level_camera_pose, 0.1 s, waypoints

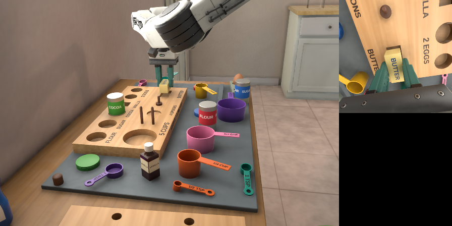R -29 351 1041, 0 100 0, -98 0 20, 31. Base. Camera 436, -2 41 91, 100 4 0
R493588510500600500402500520031 B500500500

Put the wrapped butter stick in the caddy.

R493588510500600500402500521030
